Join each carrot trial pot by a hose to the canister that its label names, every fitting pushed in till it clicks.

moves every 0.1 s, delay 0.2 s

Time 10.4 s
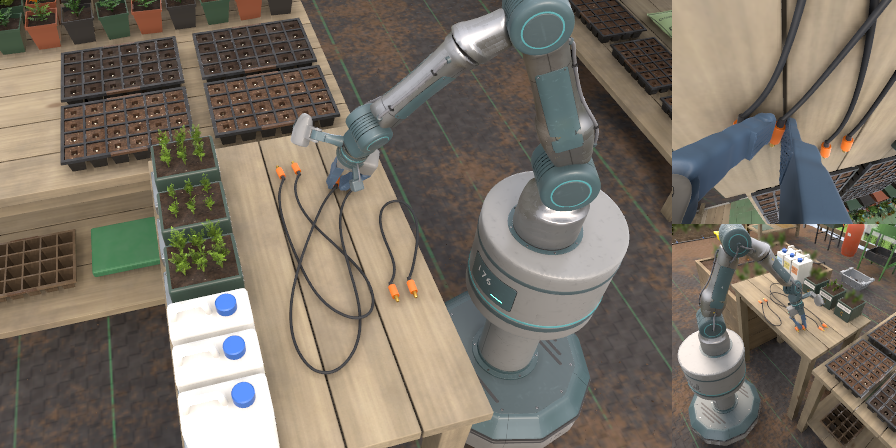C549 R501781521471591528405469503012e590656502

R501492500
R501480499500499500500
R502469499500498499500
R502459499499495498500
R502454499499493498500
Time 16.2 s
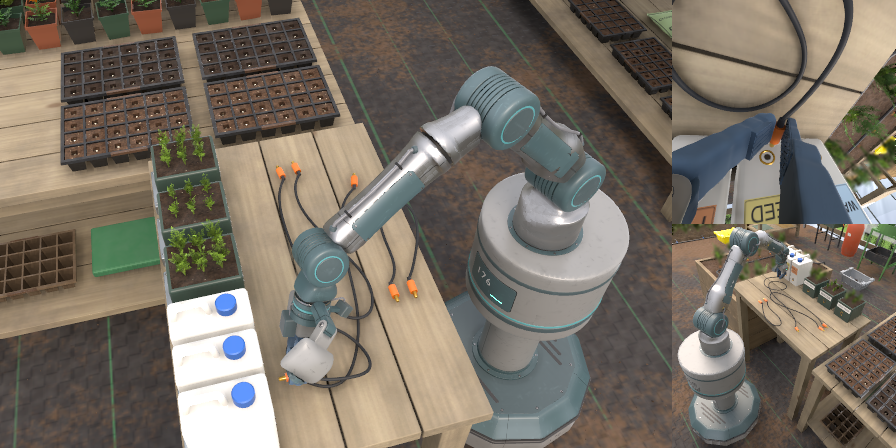C549 R485773390482591462528468410012e569676464

R493498500
R494499499
R494499498
R494498498
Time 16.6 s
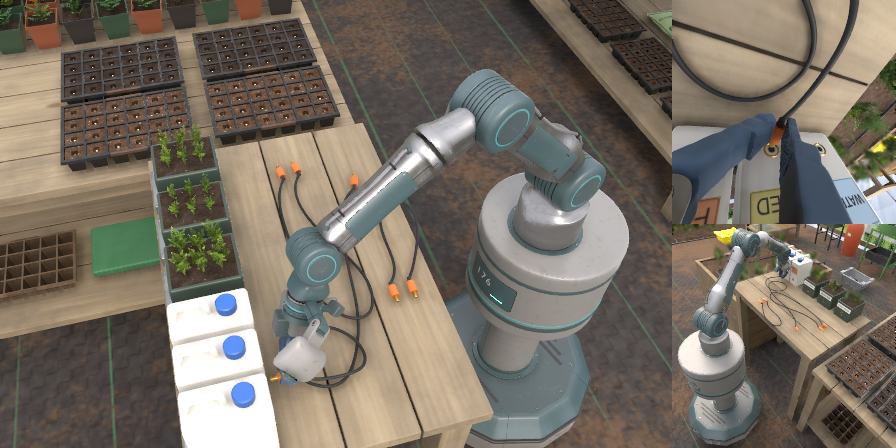C549 R481772390481590461529467410012e567678463

R495498499
R494498499
R492499499
R490499499
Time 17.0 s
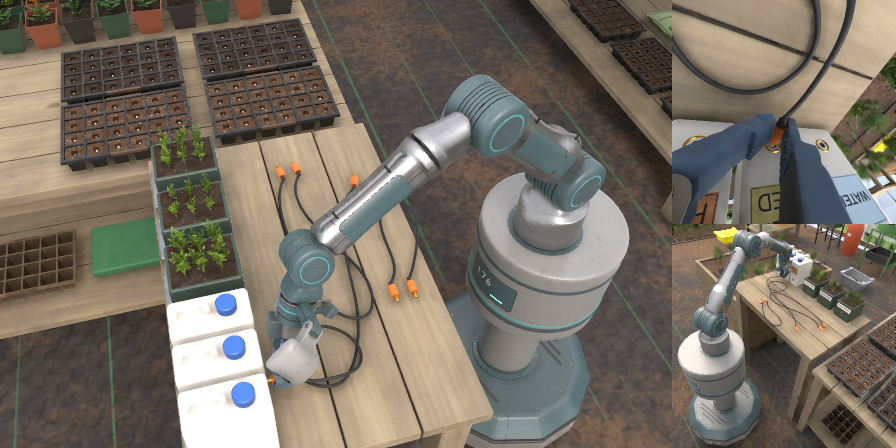C549 R479772389481590461529467410012e566680463

R489499499499501502500
R488498499499501503500
R486498498
R484498498499500504500
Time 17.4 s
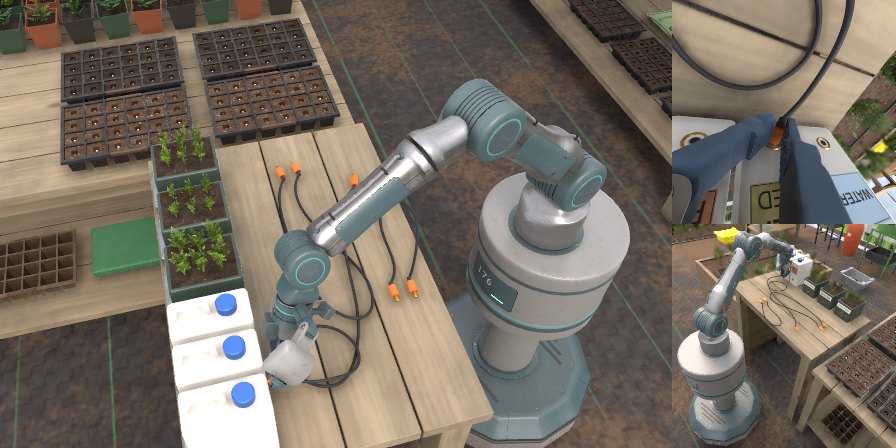C549 R478772388482590461529467410012e565681462

R483498497
hold
hold
R490498500499501503500
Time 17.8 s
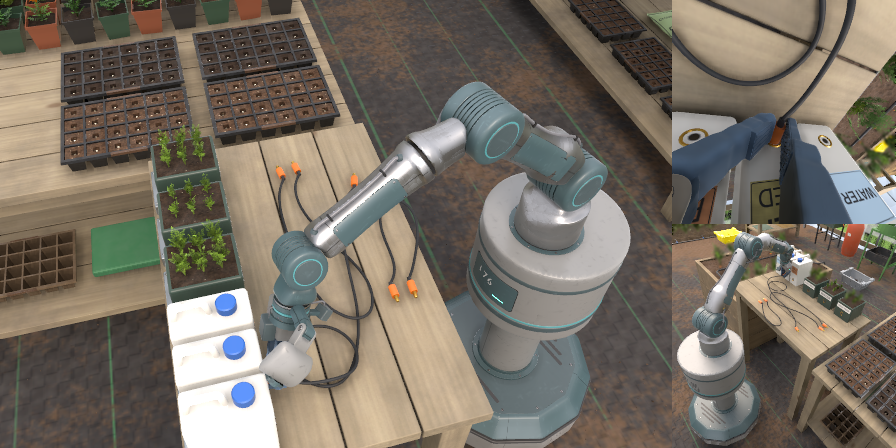C549 R477772388481590461529468410012e563682461

R495498501499501502500
R499499502
R502499503500500501500
hold
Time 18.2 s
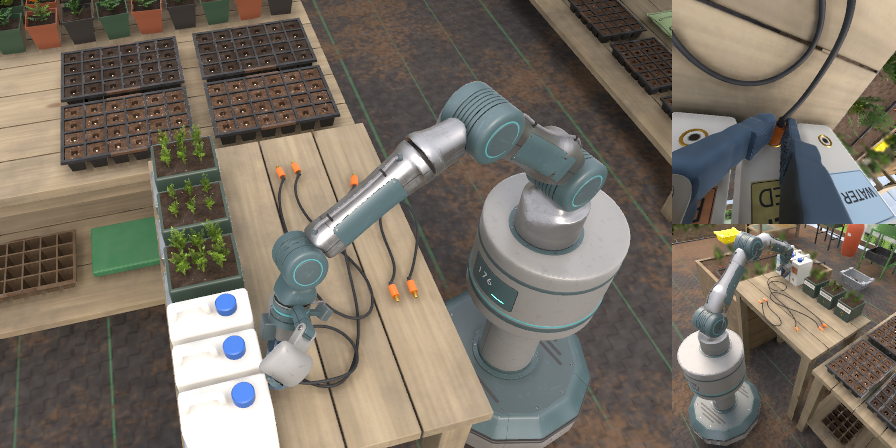C549 R477772388481590461529467410012e564681462

R502499504
hold
hold
R501499503
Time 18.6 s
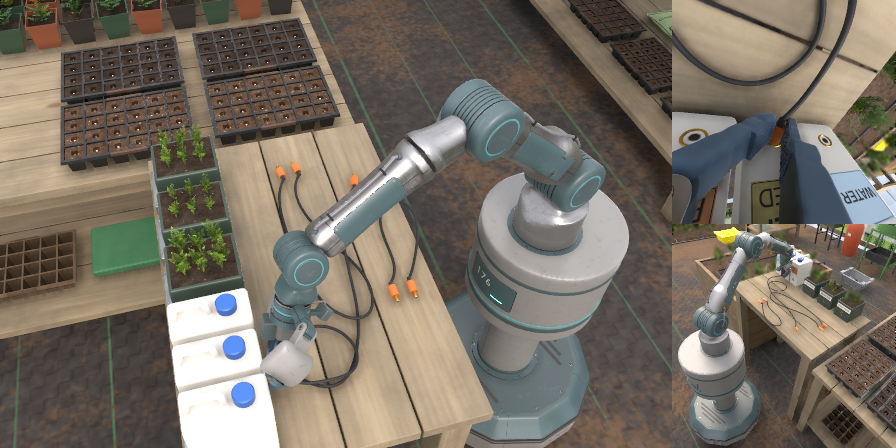C549 R477772388481590461530467410012e565680462

R500498502500501500513
hold
hold
hold
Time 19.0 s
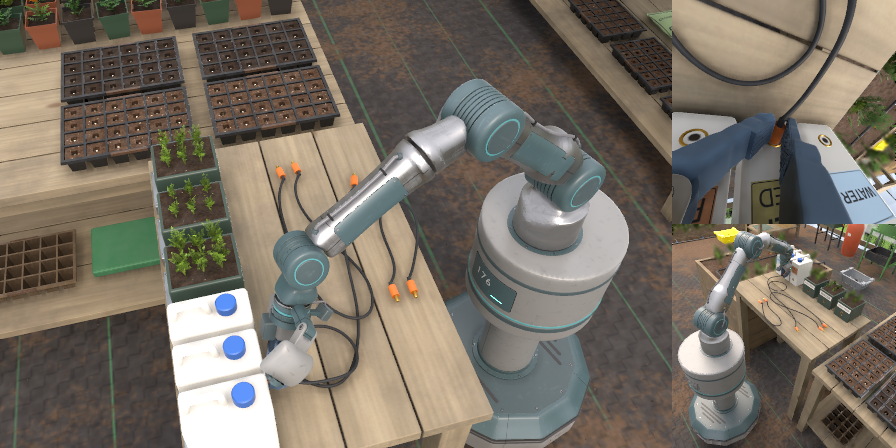C549 R477772388480590461529467410025e565680462

hold
R501494504
R503488506
R507475508
R512465510
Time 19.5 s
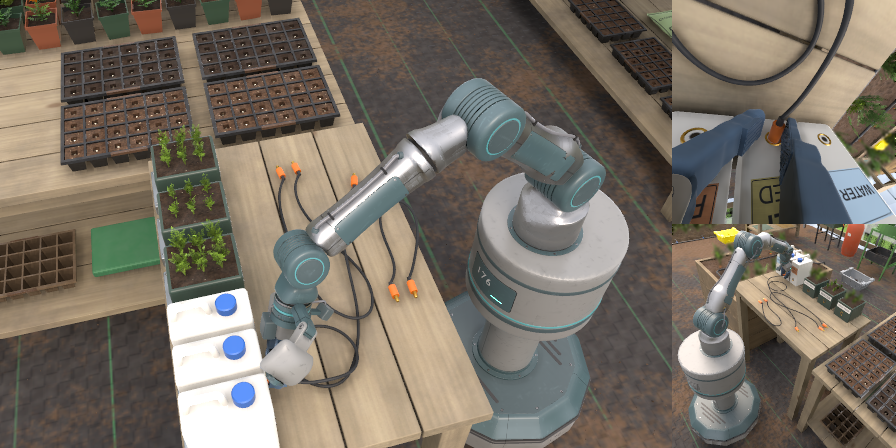C549 R477770389480590461529467410025e566679463

R513464521501504499500
R510471535502508498500
R505483548502511498500
R501494556503514499500
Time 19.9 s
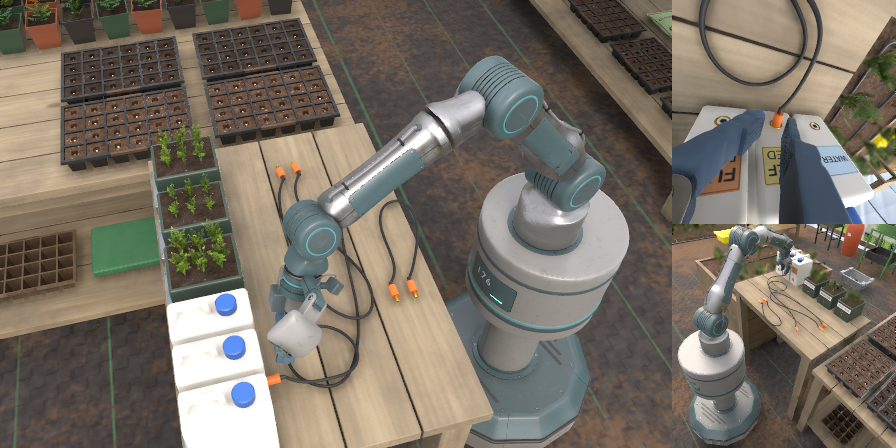C549 R481758396479590462525468409025e572673467

R498499559504516500500
R498500558503517500500
R498500559503519501500
R497500559503521502500
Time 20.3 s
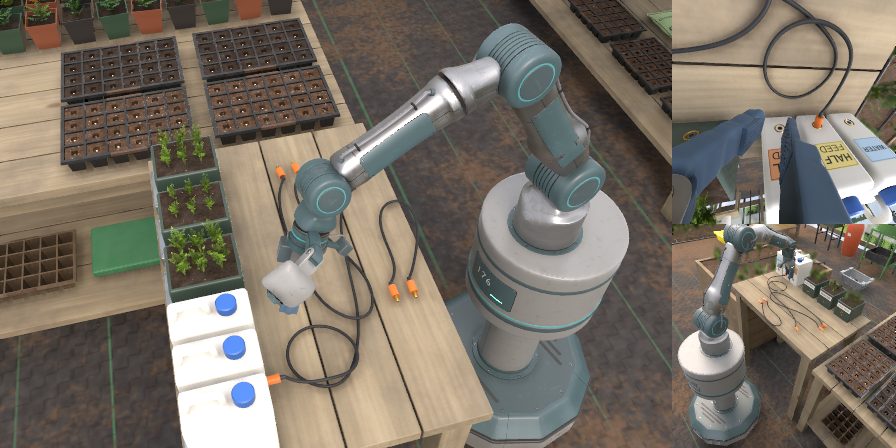C549 R481755420473592471504471404025e579665477

R497500559501521502500
R498500559500521502500
R498500559499521501500
R499500558498522499500
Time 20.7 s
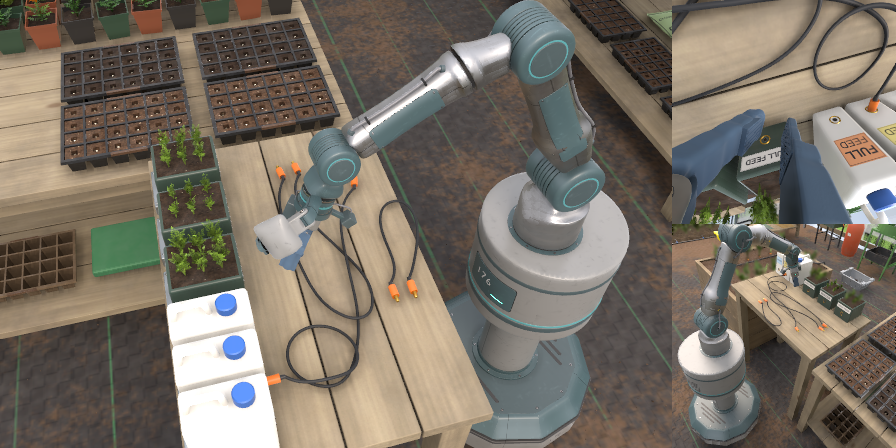C549 R480756449463591483472471408025e587659488

R498500558498522498500
R499500558499521497500
R499500558499521497500
R499500559500520497500
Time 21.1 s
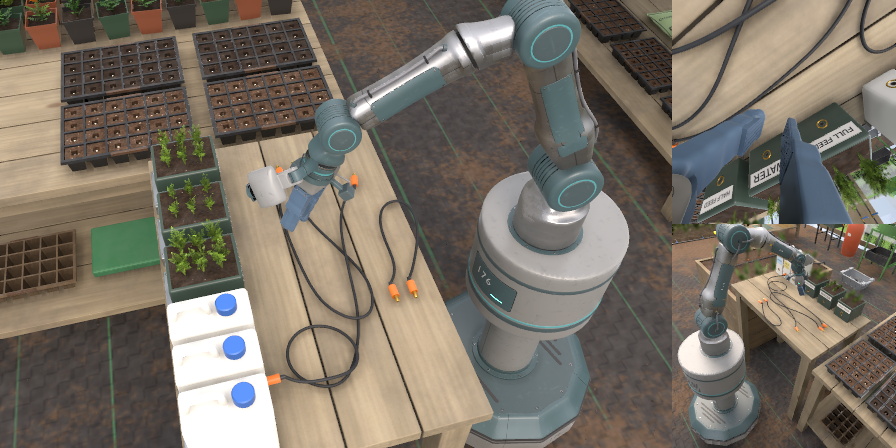C549 R479756471461592490447469421025e589657494

R499500559501519498500
R499500559502519499500
R498501558502517500500
R496505556502515502500
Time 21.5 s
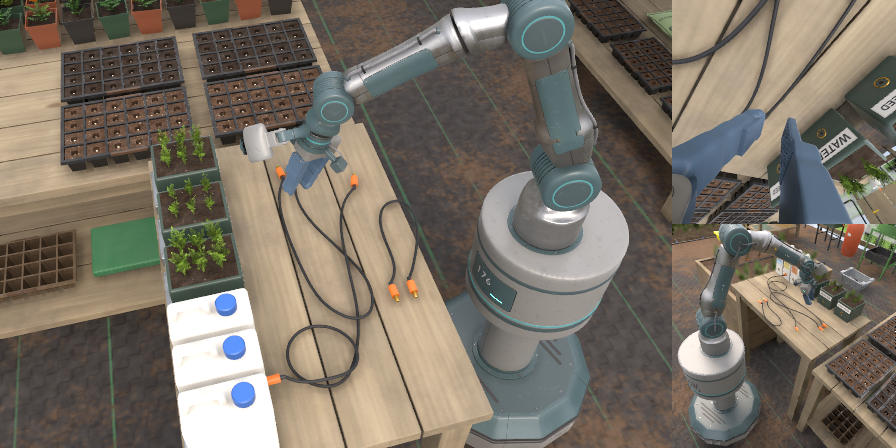C549 R478757500464593502423471443025e588657501

R492516550502514502500
R488527541501511502500
R487527525501507502500
R491521512
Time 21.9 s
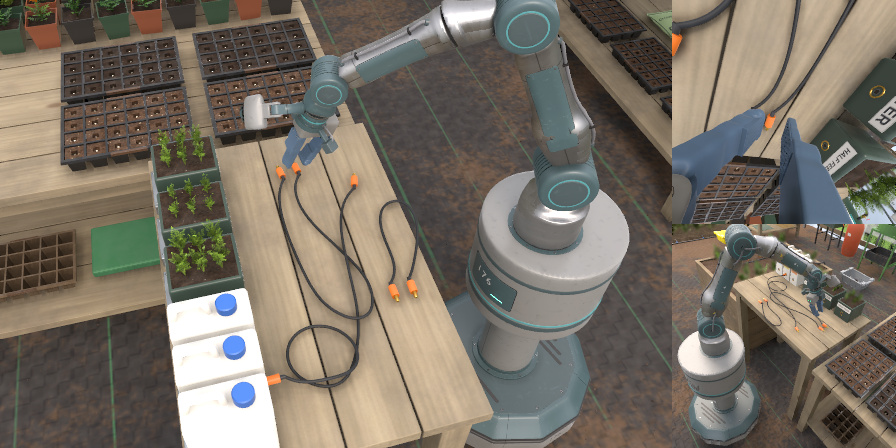C549 R475764522463592510414470460025e582660506

R496512503501501501500
R498506501
hold
hold
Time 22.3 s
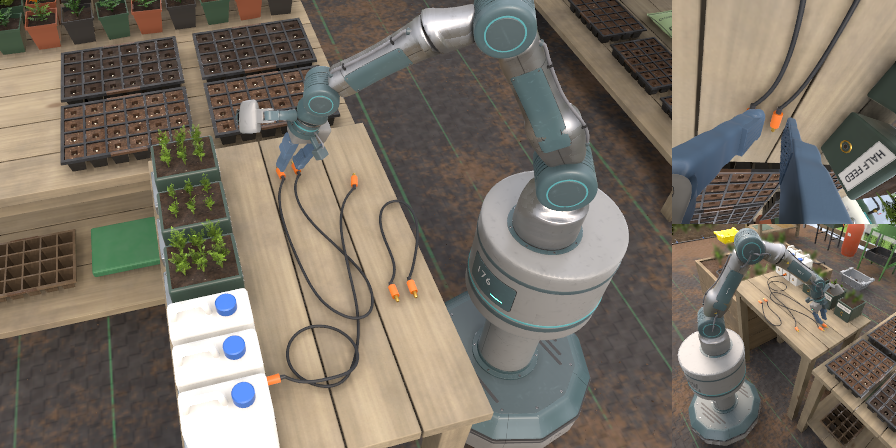C549 R472771525462592512413469462025e577662508

R501499499
hold
hold
hold
hold
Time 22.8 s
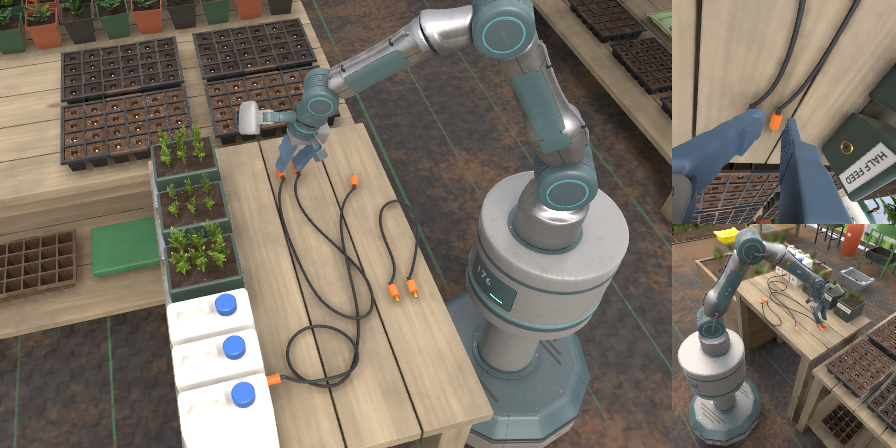C549 R471771525462592512413469462025e577662508

R501498499
hold
R502498499
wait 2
R499504501501501500496
R497511502
R495515502501501500500
